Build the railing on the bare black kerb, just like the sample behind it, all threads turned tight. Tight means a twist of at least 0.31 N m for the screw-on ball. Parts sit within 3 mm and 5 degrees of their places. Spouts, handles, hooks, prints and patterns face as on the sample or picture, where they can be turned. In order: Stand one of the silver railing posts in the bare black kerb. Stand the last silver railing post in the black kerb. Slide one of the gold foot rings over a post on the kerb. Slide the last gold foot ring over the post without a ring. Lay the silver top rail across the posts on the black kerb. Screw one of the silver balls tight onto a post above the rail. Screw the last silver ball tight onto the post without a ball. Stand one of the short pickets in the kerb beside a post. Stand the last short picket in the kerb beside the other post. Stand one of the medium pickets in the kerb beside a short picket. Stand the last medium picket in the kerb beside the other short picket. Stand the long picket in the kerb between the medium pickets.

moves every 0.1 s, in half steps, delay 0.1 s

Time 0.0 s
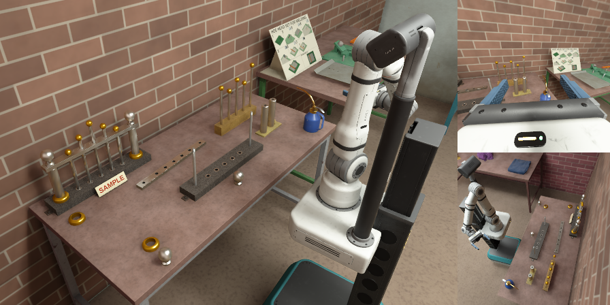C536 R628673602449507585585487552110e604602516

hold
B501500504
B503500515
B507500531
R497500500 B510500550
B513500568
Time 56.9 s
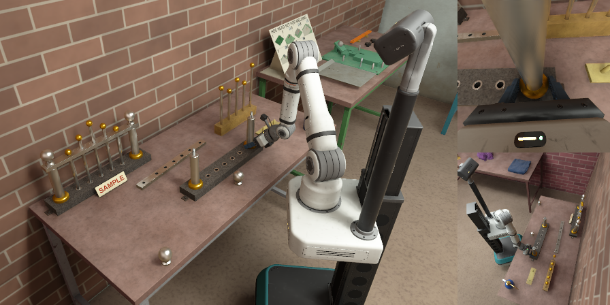C536 R527760628437564545558500581061e568632584

hold
hold
hold
hold
hold
R502486499499496498500
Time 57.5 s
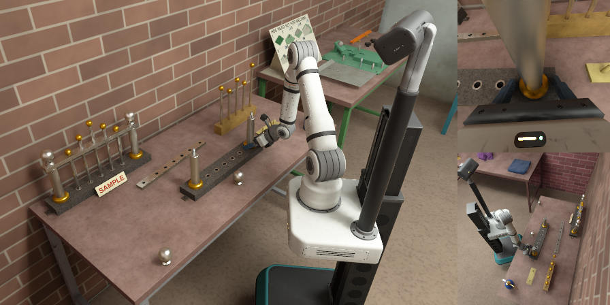C536 R527761628437564545558500581079e568632584

R504466495498494497500
R511438487494486492500
R519416479492478489500
R526398479491472484500
R528392477492470481500
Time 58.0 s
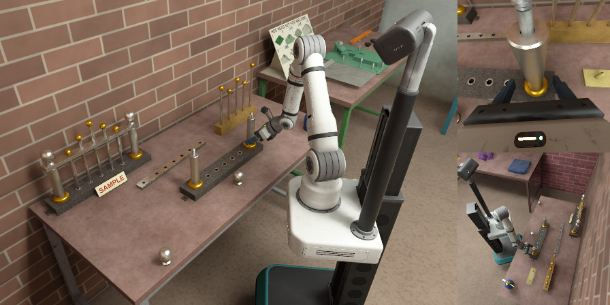C536 R529750626437568536550501586079e573622573

R528392477493470480500
R530392476493470480500
R530392476493470480500
R529394475493472480500
R519402474494474482500
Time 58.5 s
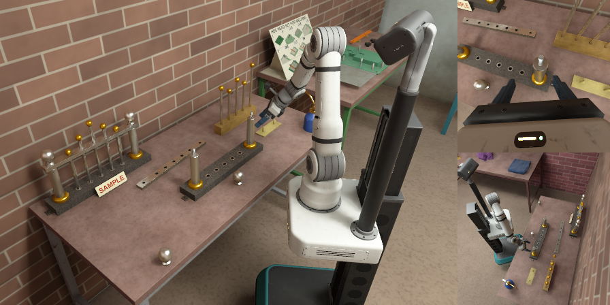C536 R536722620442580516526499596079e580608547

R503418476496476483500
R470454479497476485500
R440492481497476485500
R416524482498474484500
R404544483500472483500
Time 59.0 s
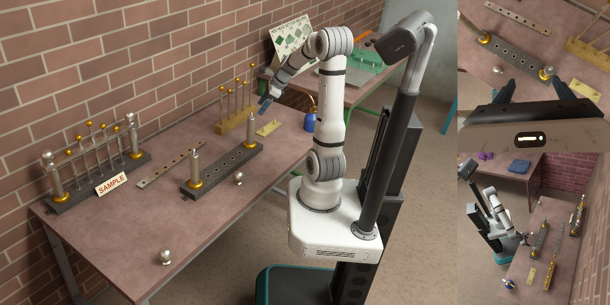C536 R533706614453588502505500600079e579605537

R400552483502470482500
R401552485502470482500
R401550485503472480500
R402550484504472482500
R401552485506470481500
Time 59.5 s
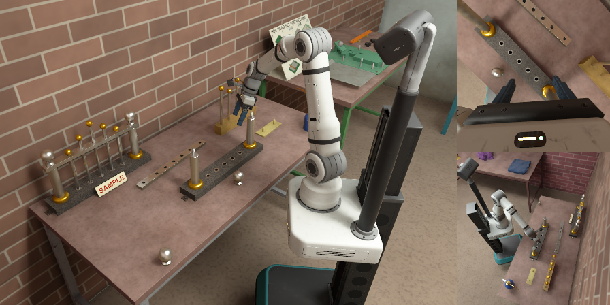C536 R509718610469595493479500598079e565610548

R402552487507470483500
R402550487507470483500
R403550488508472484500
R401550489508472484500
R401550489511472485500
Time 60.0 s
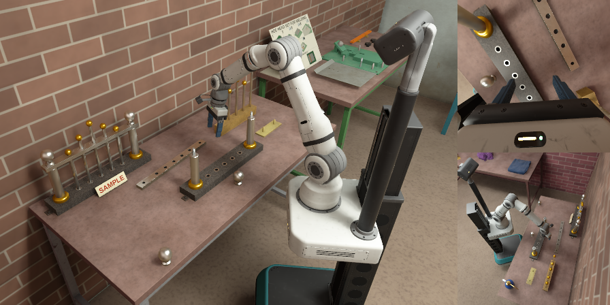C536 R483731606488599493454500589079e544621556

R400550488511470485500
R400550488509470489500
R400550488505470494500
R401550489503472498500
R407554488501472502500
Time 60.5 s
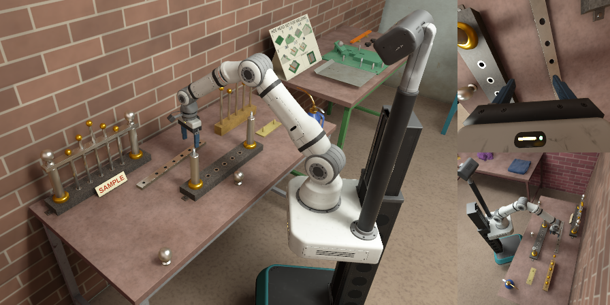C536 R457744603501600500433501574079e522638558

R419556489501474502500
R445550492501480502500
R472536495500488500500
R492518499498494501500
R498506501
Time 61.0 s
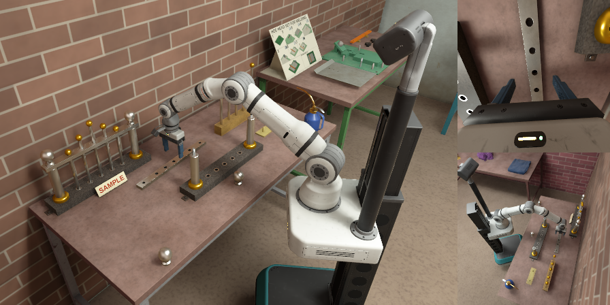C536 R440757601501600500420500560079e509654559

hold
hold
R500514500501500502474
R500530500
R500548500
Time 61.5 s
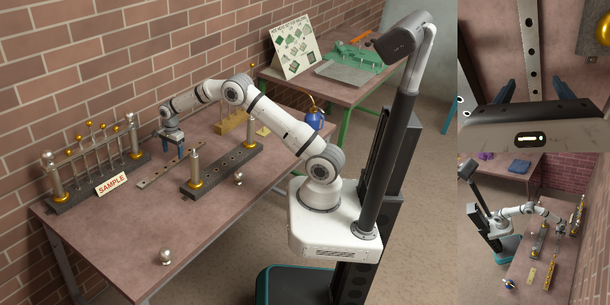C536 R440759601500600500419500559079e509655560

R500554500
R500544500
R500528500
hold
R502504499
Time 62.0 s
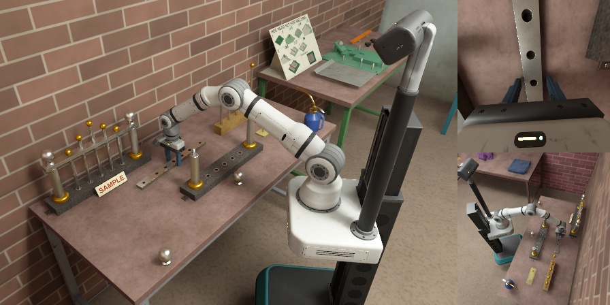C536 R440770601500600500419500559053e507661561

hold
hold
R500498500500500500460
R500500500500500500460
R500500500500500500460
R500500500500500500460
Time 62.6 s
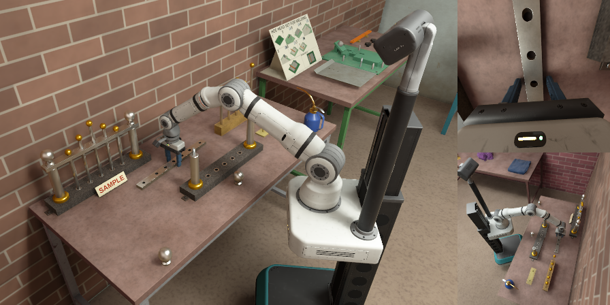C536 R440770601500600500419500559049e507661561

R501498502500500500460
hold
hold
hold
R500484500
R500468500
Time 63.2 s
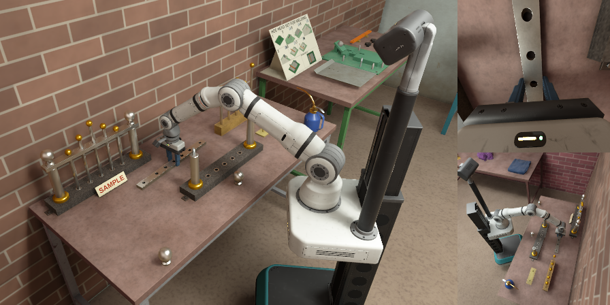C536 R440770601500600500419500559035e507661561

R504436499500502500500
R513406498
R522390496500502500500
R533390494500502500500
R546396492
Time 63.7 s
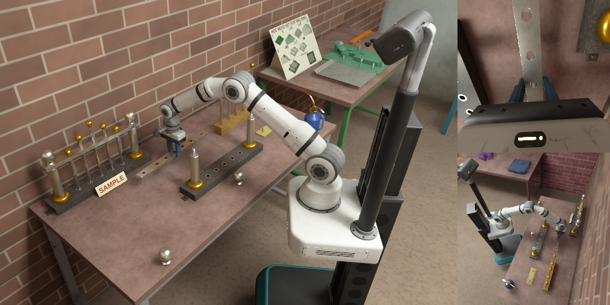C536 R442754601500600500420500560035e511651559

R557400491500502500500
R568408488500502500500
R575414488500504500500
R581420486
R586424485500502500500
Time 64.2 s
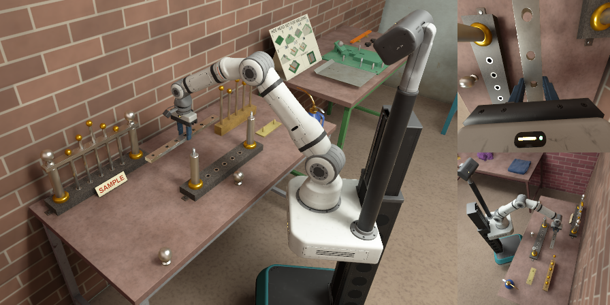C536 R457731598500600500421500561035e526631553

R589428483500502500500
R589428483
R590430485499502498500
R590434485499502498500
R590448485500504500500
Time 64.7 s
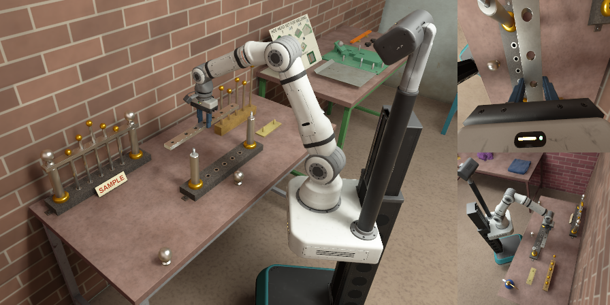C536 R479713594500600500422499563035e546615544

R586468485
R566504489
R541534492
R519544496
R507534500
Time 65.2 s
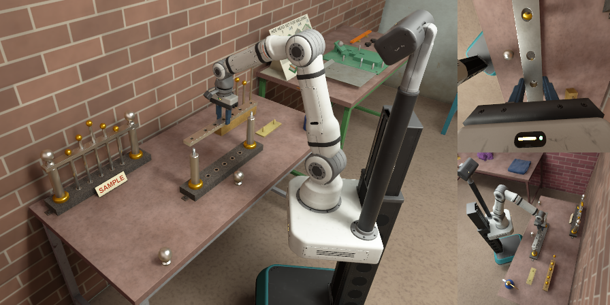C536 R497710591499600500423499564035e559608537

R503516500
hold
hold
hold
hold
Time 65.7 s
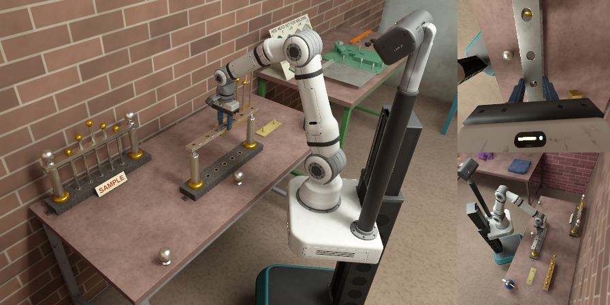C536 R498715591500600500423500564035e558609538

hold
R499498498
R499502498
R500504497
R502506499
R502508499
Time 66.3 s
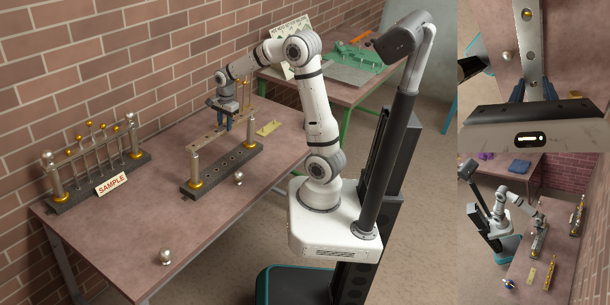C536 R498716591500600500423499564035e557609538

R500508500
R500508500
R500508500
R502508499
R502508499
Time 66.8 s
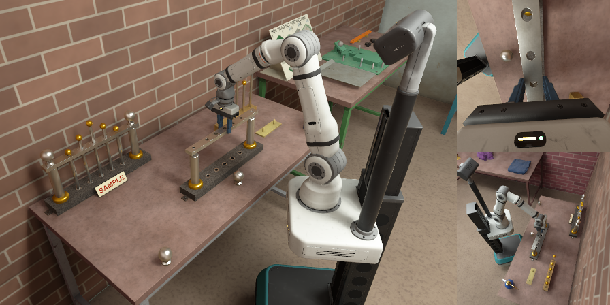C536 R498719591500600500423499564035e556610539

R502508499
R500508500
R500508500
R500508500
R500506500
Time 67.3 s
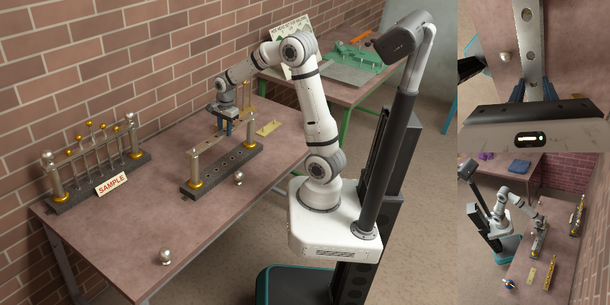C536 R498723591500600500423500564035e555610541

hold
R502498499
R500496500
hold
R500496500
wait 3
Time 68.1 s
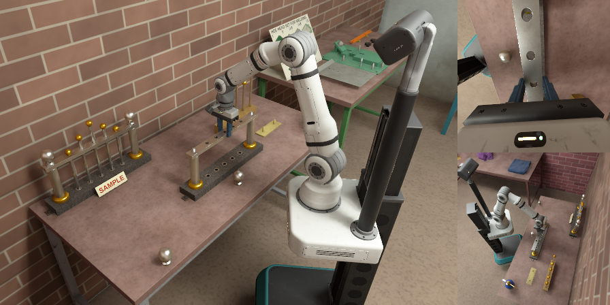C536 R498723591500600500423500564035e554611541

R500500500500500500517
hold
hold
hold
R502500499
hold
